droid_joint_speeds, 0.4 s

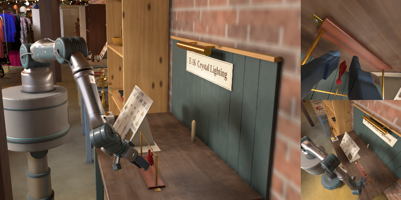R joints 80 76 72 -119 -57 38, 320 -587 77, 71 18 -68, -27 96 -3, 23. Torso joints 414. Base. Camera -264 -1781 681, 45 86 -24, 89 -46 0

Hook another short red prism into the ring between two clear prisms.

[-0.15, 0.07, -0.04, 0.12, 0.08, 0.01, 0.75, 0.000, 0.000, 0.000, 0.000]
